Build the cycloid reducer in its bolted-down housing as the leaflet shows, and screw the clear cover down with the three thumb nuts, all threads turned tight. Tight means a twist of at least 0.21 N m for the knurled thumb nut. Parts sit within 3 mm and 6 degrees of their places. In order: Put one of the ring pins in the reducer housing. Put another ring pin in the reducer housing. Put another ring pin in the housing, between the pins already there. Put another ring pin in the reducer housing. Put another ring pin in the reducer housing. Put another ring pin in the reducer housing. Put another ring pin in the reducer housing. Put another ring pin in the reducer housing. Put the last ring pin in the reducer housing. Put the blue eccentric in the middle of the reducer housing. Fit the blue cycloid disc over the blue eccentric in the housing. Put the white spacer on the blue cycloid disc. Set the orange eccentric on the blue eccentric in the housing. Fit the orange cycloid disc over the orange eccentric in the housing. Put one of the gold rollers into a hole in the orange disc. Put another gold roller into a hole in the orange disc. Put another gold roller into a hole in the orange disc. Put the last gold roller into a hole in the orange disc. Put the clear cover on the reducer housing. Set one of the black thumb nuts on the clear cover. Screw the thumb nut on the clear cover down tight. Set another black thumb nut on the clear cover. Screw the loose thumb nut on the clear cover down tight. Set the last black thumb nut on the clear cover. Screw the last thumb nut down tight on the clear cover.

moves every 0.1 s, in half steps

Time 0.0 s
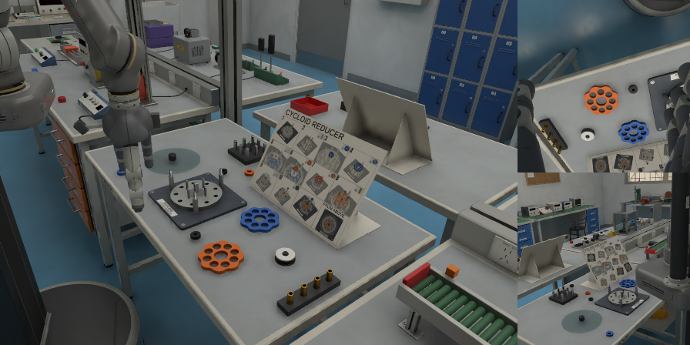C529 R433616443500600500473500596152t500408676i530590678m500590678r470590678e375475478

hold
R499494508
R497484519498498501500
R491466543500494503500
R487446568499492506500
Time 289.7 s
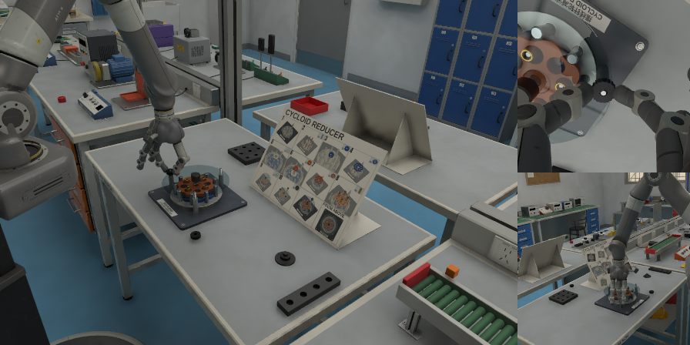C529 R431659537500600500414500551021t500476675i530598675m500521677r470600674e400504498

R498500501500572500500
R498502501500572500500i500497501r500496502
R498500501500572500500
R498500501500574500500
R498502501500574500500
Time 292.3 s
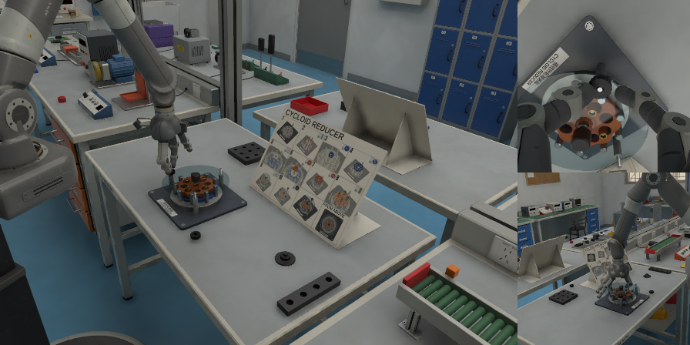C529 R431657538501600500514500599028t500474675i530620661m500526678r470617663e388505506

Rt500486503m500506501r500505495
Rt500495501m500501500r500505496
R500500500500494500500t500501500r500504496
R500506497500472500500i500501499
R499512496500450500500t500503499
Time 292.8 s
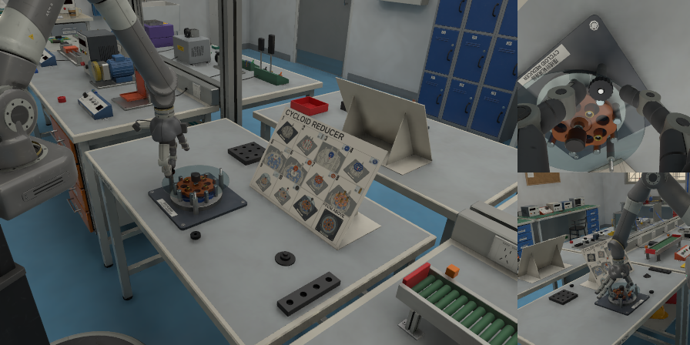C529 R431658537501600500499500600038t500468676i530624658m500529678r470622660e389505505

R499510496500432500500r500504496
R499502498500422500500
R499498498500418500500t500501500r500505496
R499500498500420500500t500505500m500495500r500503497
R500500500500430500500
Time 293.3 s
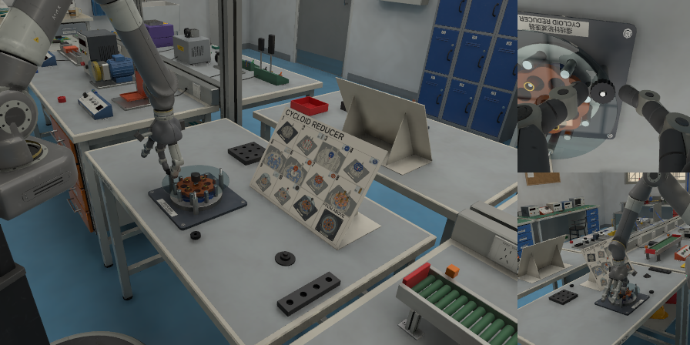C529 R430659537501600500432501573032t500471676i530623658m500527678r470624658e397504501

R500500500500444500500t500505500m500495500
R500500500500470500500t500505500m500495500
Rt500499500m500495500
Rt500506498i500501499m500491497r500499501
Rt500516494i500498502m500476490r500494505
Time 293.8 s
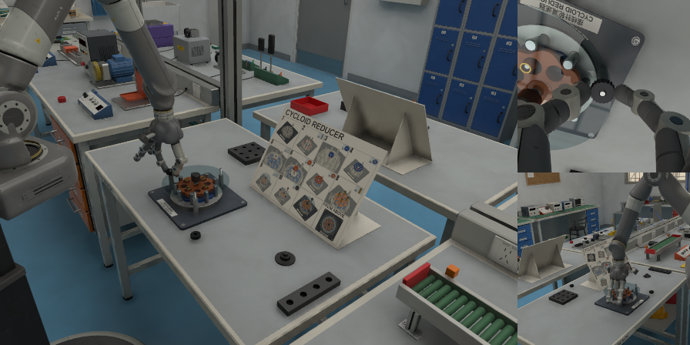C529 R430659537501600500419501559025t500474676i530623659m500522678r470624657e399504499

Rt500527489i500494505m500463481r500493506
Rt500528488i500491507m500461479r500492506
Rt500528488i500491507m500460479r500492506
Ri500494504r500492506
Ri500497502r500492505
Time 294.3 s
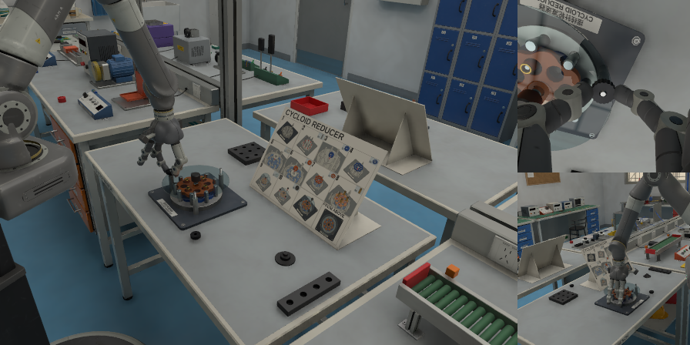C529 R430659537501600500419501559022t500476675i530608670m500521678r470612667e399504499

Rr500492505
Rr500492505
Rr500492505
R500498500500516500500i500502498r500492505
R500498500500542500500r500493504e482502513
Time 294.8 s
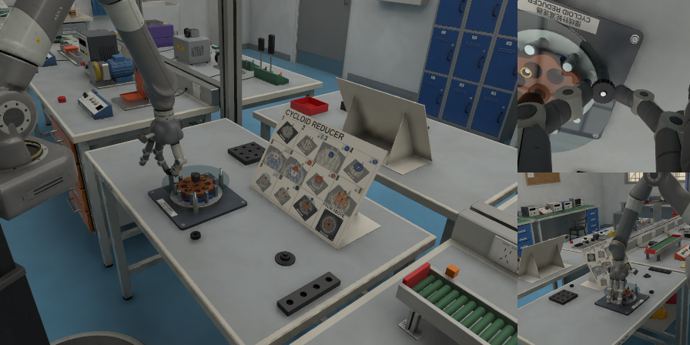C529 R431659537501600500426501567022t500476675i530604673m500521678r470600674e399504499

R501498502500558500500
R500498500500562500500
R500500500500548500500
R500500500500522500500
hold
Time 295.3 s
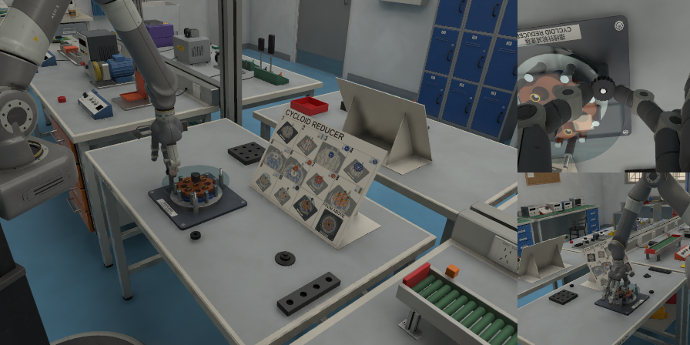C529 R431659537501600500456500590022t500476675i530602674m500521677r470597676e395505502

hold
R494502499498514501500
R494502499498528501500
R493500497500532500500
R493502497501530502500
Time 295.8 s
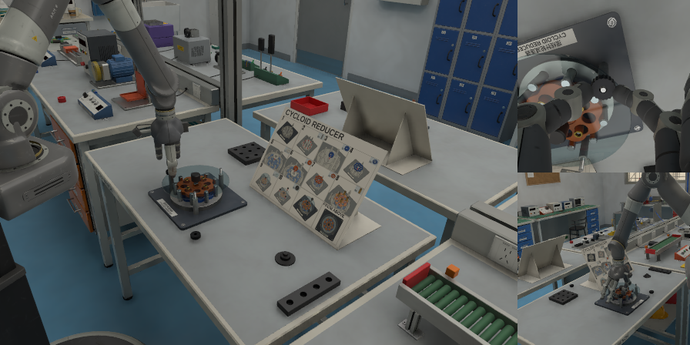C529 R432659537501600500474500596021t500476675i530602674m500520677r470597676e393505503

R493502497500518503500
R494502499498508501500
R494502499500502500500
hold
hold
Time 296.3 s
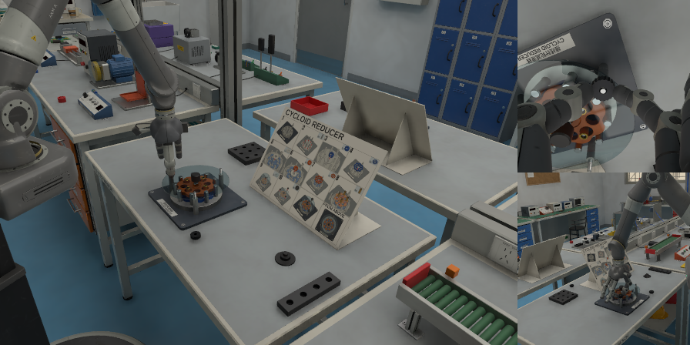C529 R431659537501600500479500598021t500476675i530602674m500520677r470597676e393505504

R500500500500500500500
hold
hold
hold
Rt500516493m500470484
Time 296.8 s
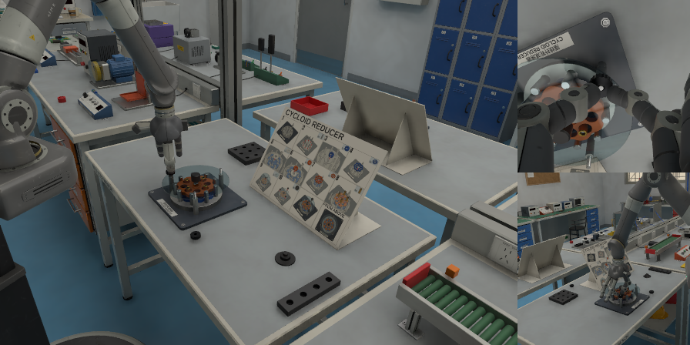C529 R431657538501600500480500598006t500484672i530602674m500513675r470597676e392504503

Rt500517492m500469483
Ri500506497r500500499
Rt500510496m500479490r500507496
Rt500496501i500511492m500499499r500520488
Rt500486503i500515489m500514503r500521486
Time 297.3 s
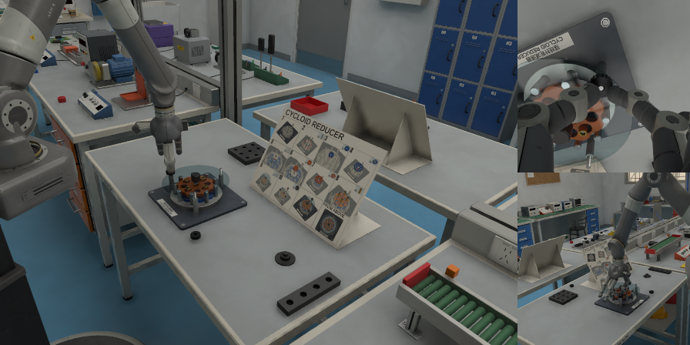C529 R431657537501600500480500598007t500484672i530610669m500514675r470609669e392504503

Rt500484504m500517503r500519487
Rt500481505i500512490m500519504r500512490
Rt500479505m500509501
Rt500477505m500502500
Rt500476506m500498500r500503497
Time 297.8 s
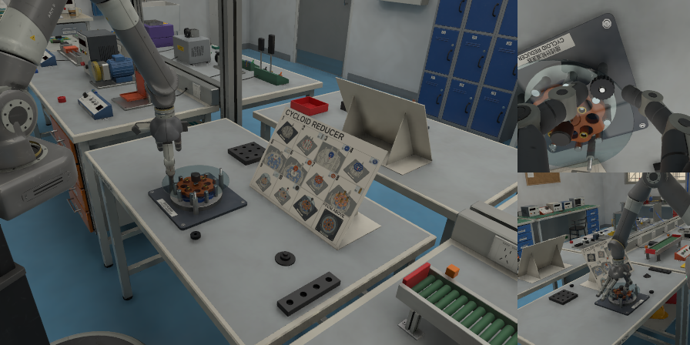C529 R431659537501600499480501598042t500466676i530624657m500531678r470620661e392504503

R499498498t500492502r500503497
R496482501t500504500r500503497
R496466498t500509499
R499458496t500504498m500499499r500506495
R507464485498508501500t500503499m500501500
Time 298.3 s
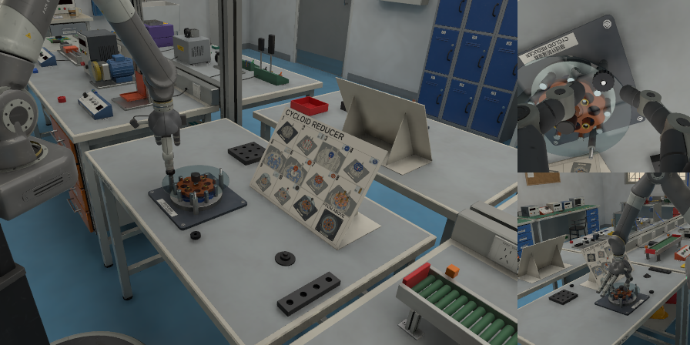C529 R431651536501600500480500598039t500466676i530624657m500529678r470620661e390501499

R515478470498518501500r500507493
R525490446500532500500r500503497
R534496423500544500500t500501500r500502498
R543500404500554500500
R551500391500562500500r500504496
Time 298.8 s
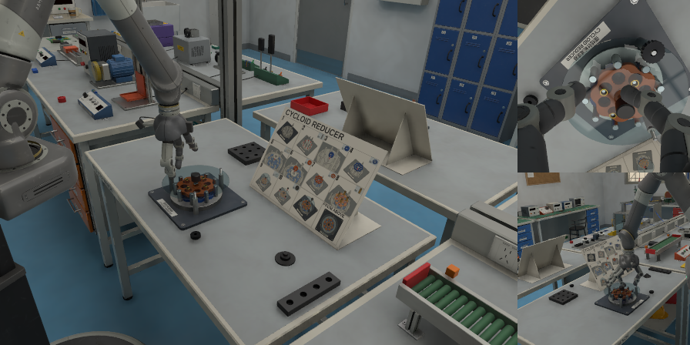C529 R440649517500600500520500598039t500467676i530624657m500530678r470622659e392497493

R552500386500566500500
R552500386500566500500
R550506387498564501500r500504496
R549516392498562501500e542512490
R541534408498554501500
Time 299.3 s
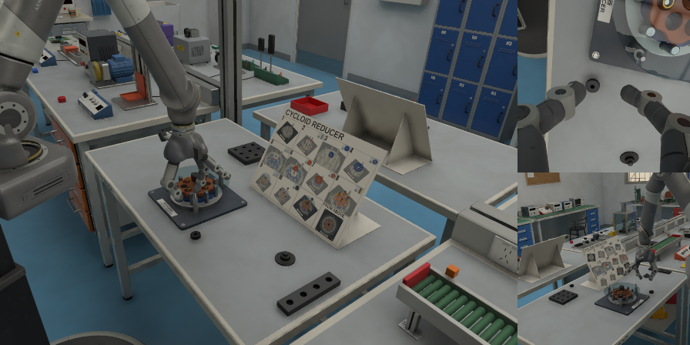C529 R454652486499600500573500569039t500467676i530624657m500530678r470622660e402497485

R532548427499542498500
R522558451499528498500
R512558472499514498500
R506544488499506498500
R502526499
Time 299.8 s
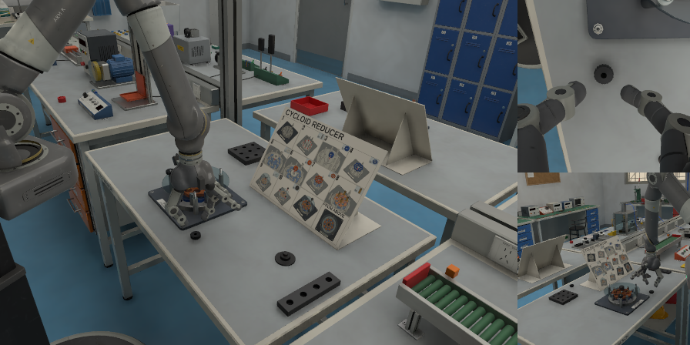C529 R458665477499600499585501553039t500467676i530624657m500530678r470622660e417506485

R498512501
hold
R500500500
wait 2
R500506500
R501512502
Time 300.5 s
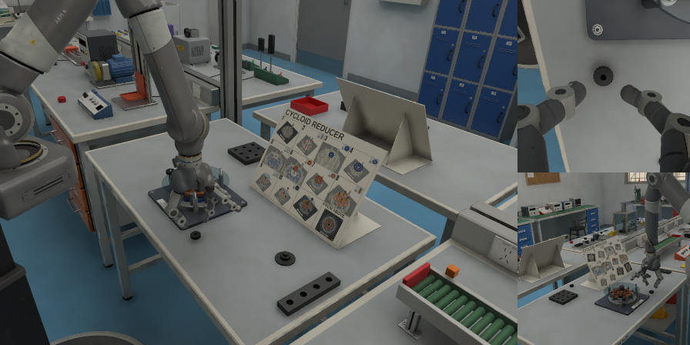C529 R458667477500600499584500554039t500467676i530624657m500530678r470622660e419507485

R503524500
R503534500
R500538500
R500536500502500499500
R498526501
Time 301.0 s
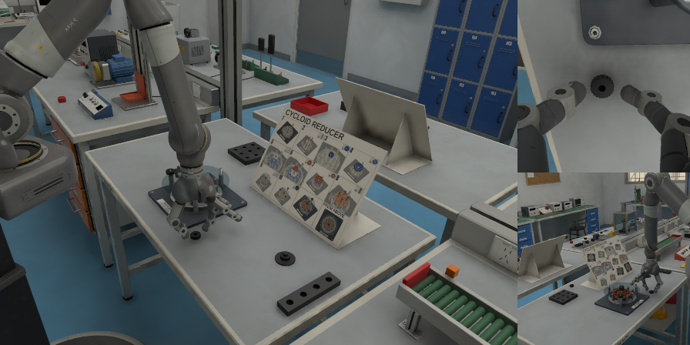C529 R458676477500600500584500554039t500467676i530624657m500530678r470622660e426513484

R500514500
R500506500
hold
R500500500
Rt500504500m500496500r500503497
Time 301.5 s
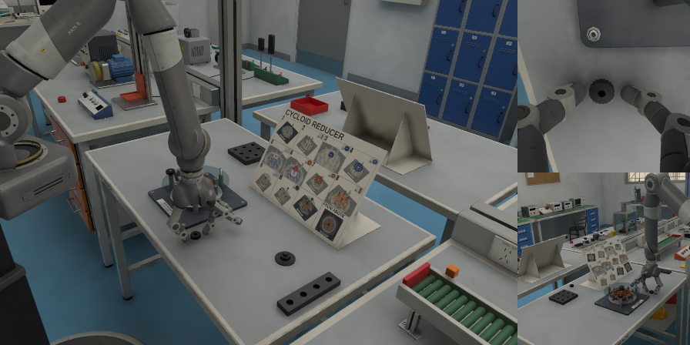C529 R458678477500600500584500554039t500467676i530624657m500530678r470622660e428515483

Rt500505500m500495500
Rt500505500m500495500
Rt500505500m500495500
Rt500505500m500495500
Rt500505500m500495500
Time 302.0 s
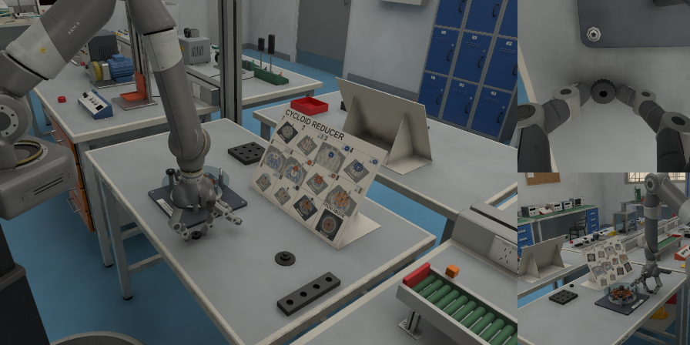C529 R458678477500600500584500554027t500473676i530624657m500524678r470621660e428514483

Rt500501499m500497499
Rt500504498i500497503m500493497r500502498
Rt500507498i500493506m500489496r500497502
Rt500508498i500493506m500489496r500494505
Ri500492506r500493505
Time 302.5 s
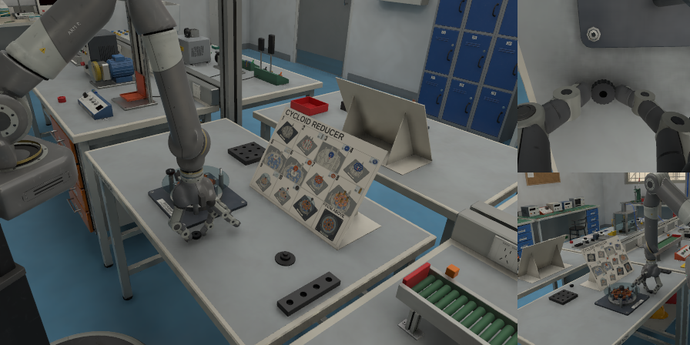C529 R458678477500600500584500554025t500474676i530618662m500522678r470614666e428515483

Ri500492506m500489497r500495504
Ri500492506r500496503
Ri500492505r500494504
Ri500492505m500488496r500497502
R500498500i500492505
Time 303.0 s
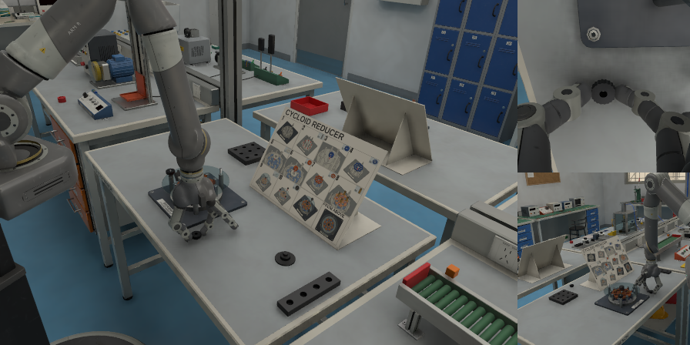C529 R458678477500600500584500554025t500474676i530606671m500522678r470607671e428515483

R500492500i500492505r500499501
R500482500i500493504
R500464500
R500446503r500501499
R498428514500494500500
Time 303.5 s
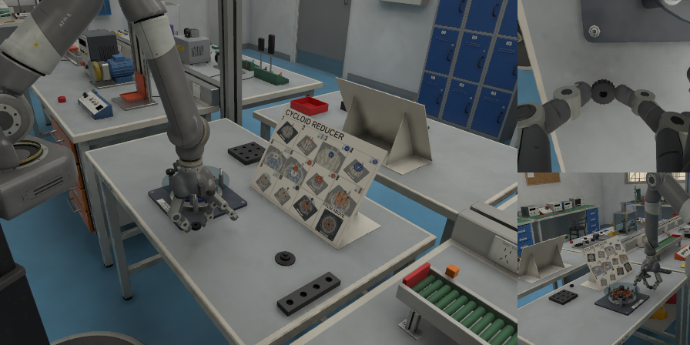C529 R458668477500600500584500554025t500474676i530599675m500522678r470606671e422509484

R495418528498484501500e422454521
R494424551498474501500i500498500r500497502e421462523
R492436572498464501500e431470519
R491454585498456501500i500498501r500496502e448482520
R492472586498456501500i500498501r500499500e465494520
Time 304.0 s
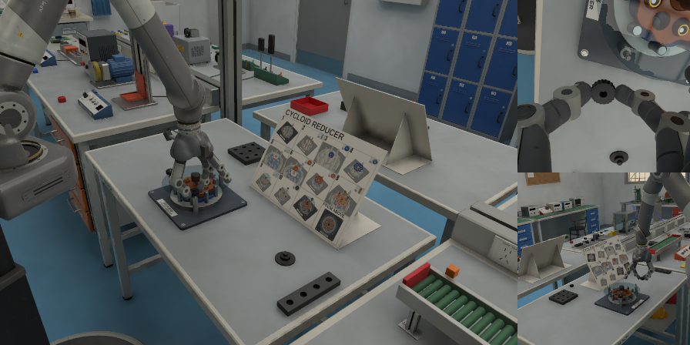C529 R456651495500600500563500577025t500474676i530596676m500522678r470603673e403499488

R493494571500464500500e485504520
R494508548501476502500r500497501
R497516524501488502500r500495502
R500518507r500495503
R501512502r500494502
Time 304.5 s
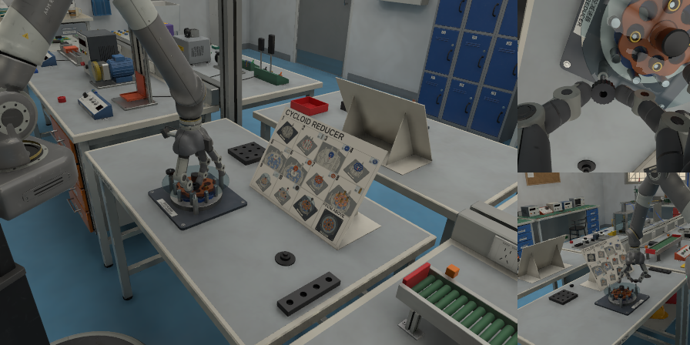C529 R455653503499600500550501586025t500474676i530595676m500522678r470599675e402501492

hold
hold
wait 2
R497502500
R497506500
R498508501
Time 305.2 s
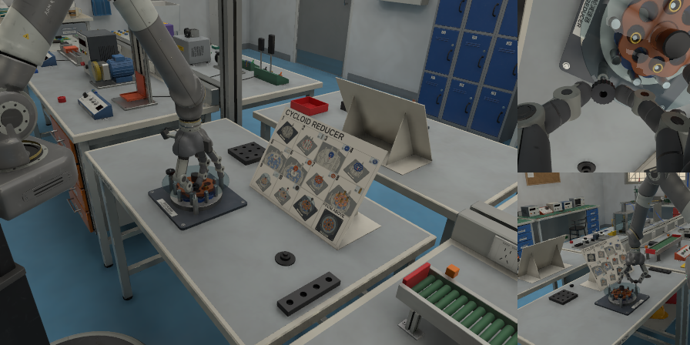C529 R455654504500600500551500586025t500474676i530595676m500522678r470595676e403502492

R500510500
R500510500500498497500
R500508500
R500508500500500500500
R500510500
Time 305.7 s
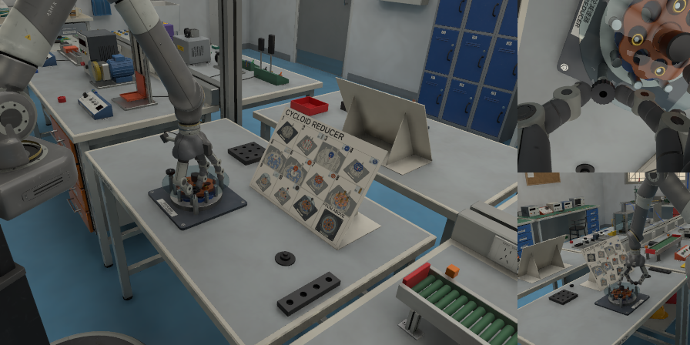C529 R455657504501600500550500587025t500474676i530595676m500522678r470595676e404503493

R500510500
R500508500
hold
hold
hold
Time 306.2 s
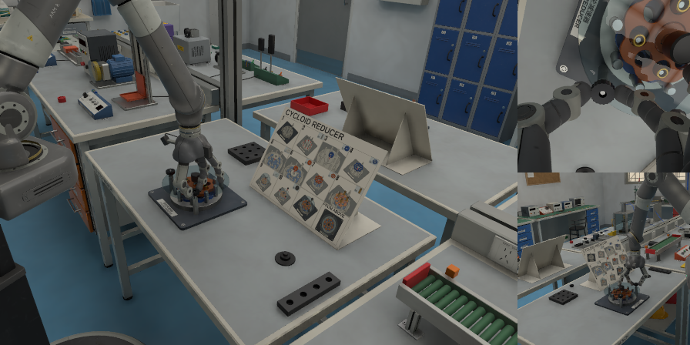C529 R455658504500600500550500587024t500474676i530595676m500522678r470595676e406504493

R500500500500534500500m500490497r500500501
R500500500500572500500t500507498m500491497
R500500500500596500500
R502500499500608500500t500506498m500492497
R502500499500614500500e468520549
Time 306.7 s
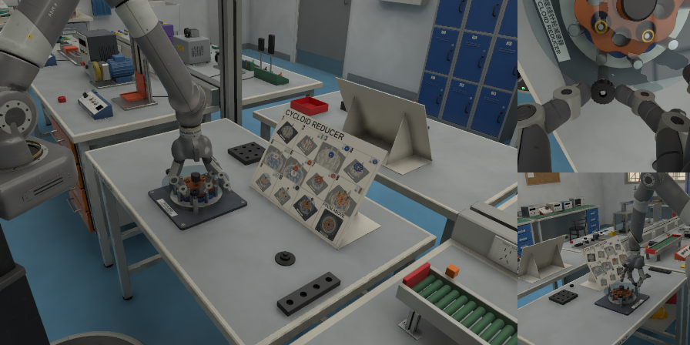C529 R455658503500600500597500525025t500474676i530595676m500522678r470595676e401506500

R500500500500614500500
R500500500500614500500t500507498m500491497
R499500498500614500500m500490497
R499500498500614500500t500508498m500489497
R499500498500614500500
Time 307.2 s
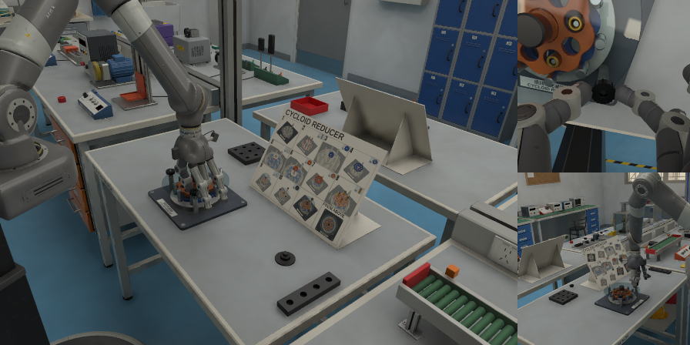C529 R455658503500600500566500425025t500474676i530595676m500522678r470595677e392513513

R499500498500614500500t500507498e463544552
R499502498500614500500
R500502500500614500500t500506498m500491497
R497500500500614500500t500504498m500494498
R498500501500602500500t500501499m500498499
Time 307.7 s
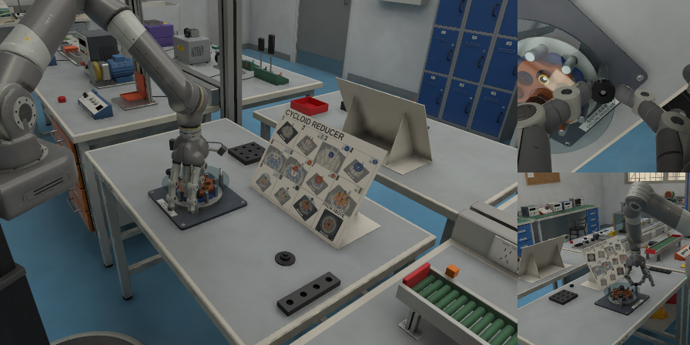C529 R455658503500600500464500407025t500474676i530595676m500523678r470595677e383525526

R498502501500578500500t500499500m500501500
R500502500500516500500t500498500m500502500
R502500499500454500500t500497500m500503500
R502500499500418500500t500496500m500503500
R502500499500404500500t500498500i500502499r500502499
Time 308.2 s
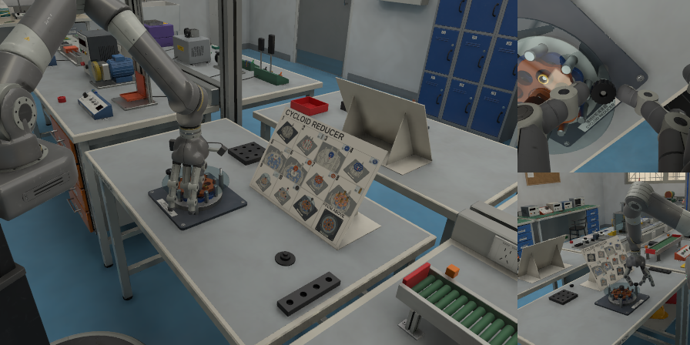C529 R455659503500600500484500401033t500471676i530595676m500526678r470595677e383525526

R500498500500400500500i500515492m500502500r500516491
R500498500500398500500i500517491r500519489
R500498500500398500500i500516490r500519488
R500500500500398500500i500516489r500515489
R501500502500398500500i500513490r500511491e528472463
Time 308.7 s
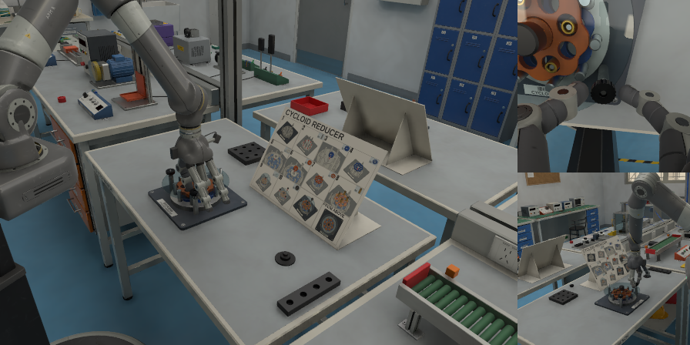C529 R455659503500600500573500432034t500470676i530618663m500528678r470618662e392514515

R501498502500400500500i500509492r500508494
R500498500500400500500
R500500500500400500500i500505496
R500500500500400500500i500505496
R500500500500400500500t500504500m500496500
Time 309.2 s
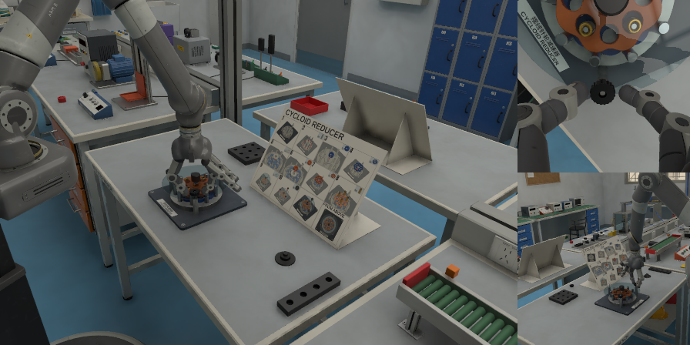C529 R455659504501600500598499522034t500470676i530623659m500528678r470624657e399507504

R500500500500400500500t500502499m500496499
R500498500500400500500t500506498i500498501m500490497r500497502
R500498500500412500500t500501500i500501499m500498500r500500499e518492473
R500500500500430500500t500505499i500498502m500494498r500498502
R500500500500460500500t500509498i500492506m500489497r500494505
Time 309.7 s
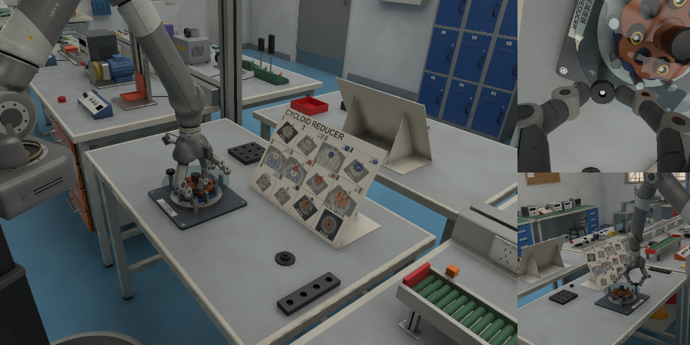C529 R455659504501600500551499586026t500473675i530623658m500522677r470623658e405504495

R500500500t500511497i500493506m500485495
Ri500492506r500492506
Rt500511497i500492506m500485495r500492506
R500500500500506500500t500509497i500492506m500487496r500492505
R500500500500534500500i500492505m500488496r500492505
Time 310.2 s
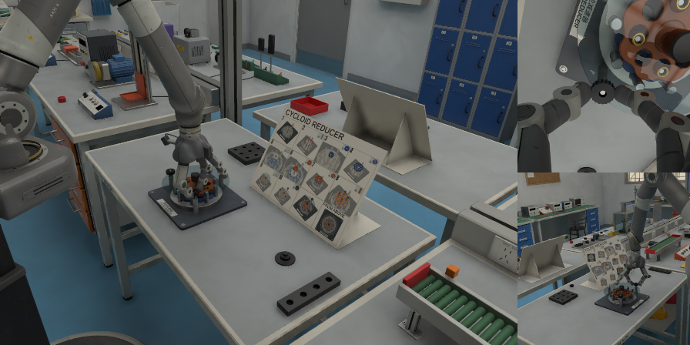C529 R455659503501600500554499584024t500474675i530610669m500521677r470610668e406504494

R500500500500568500500t500508498i500492505m500489497r500492505
R500500500500594500500m500490497r500492505
R502500499500608500500t500507498i500494503r500492505
R502500499500614500500m500491497r500492504
R500500500500614500500t500506498i500496502
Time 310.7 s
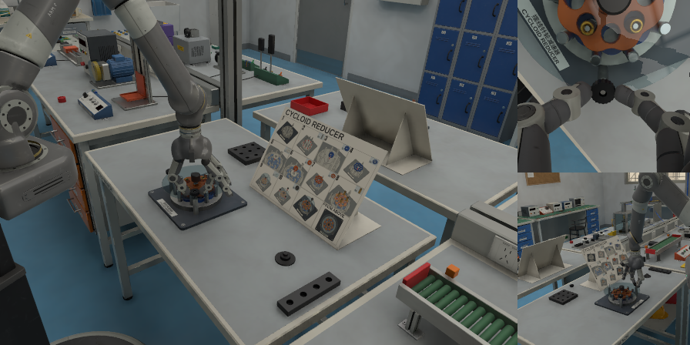C529 R455658503500600500600500503024t500474675i530600674m500522677r470598675e400507503

R500500500500614500500t500505499i500496502m500492498e465528551
R500502500500616500500i500495502m500493498r500497501
R500502500500614500500
R499502498500614500500m500493498
R499502498500614500500t500504499m500494498r500501499
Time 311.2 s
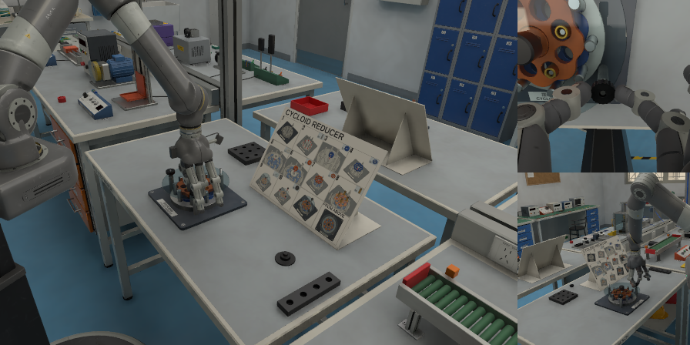C529 R455659503500600500548500412025t500474676i530595676m500522677r470595676e390516517

R498500501500614500500i500503499m500495499r500503499
R498500501500612500500t500503499i500505498r500505498e464548547
R500502500500610500500i500504498m500496499
R500502500500598500500t500501499i500499500m500498499r500499500
R500502500500580500500t500499500i500496502m500500499r500496501
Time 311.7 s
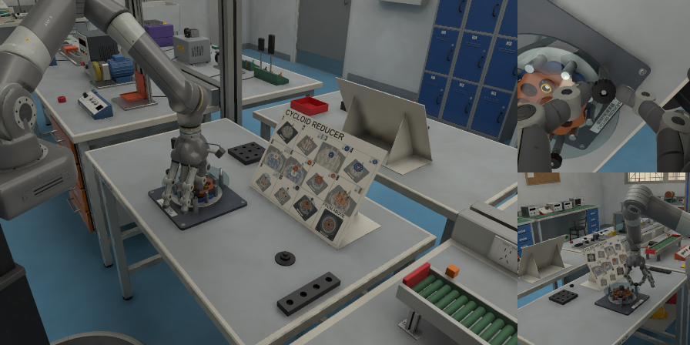C529 R455659503500600500451500413026t500474676i530598675m500523678r470598675e382528528

R500502500500518500500t500497500m500501499
R500500500500452500500t500496500i500498501m500503500
R502500499500412500500
R502500499500396500500
R500498500500390500500i500513493r500514493
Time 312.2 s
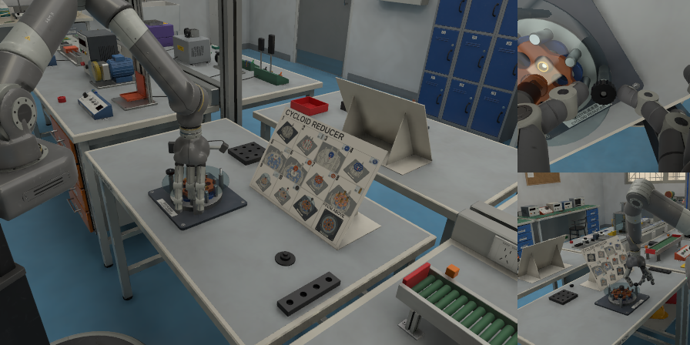C529 R455659503500600500509500400033t500470676i530596676m500526678r470595675e385523524

R500498500500386500500i500517491m500501500r500520489
R500500500500384500500i500520488e531462457
R500500500500384500500i500516489m500501500r500516489
R500498500500386500500i500511491
R500498500500386500500i500508493r500509493
